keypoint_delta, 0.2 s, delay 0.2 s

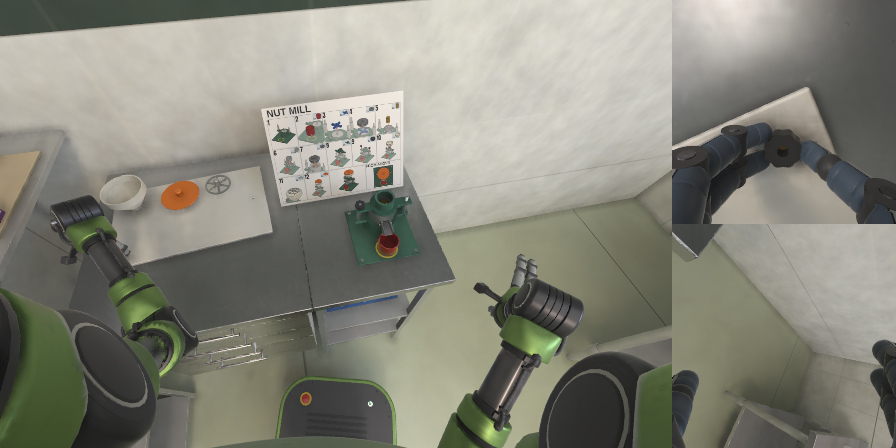R 414 670 258, 42 62 66, 33 -78 52, 126, tips 0 -75 146, 12 74 147, -12 74 147. L -630 749 383, 0 100 0, -97 0 24, 20, tips 0 20 146, 12 -17 148, -12 -17 147. Base. Camera 778, 0 84 55, 100 0 0

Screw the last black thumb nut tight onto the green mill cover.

R500500500499500500500500500t500500500i500500500m500500500 L500500500516501496483501504t500489495i500509497m500507497
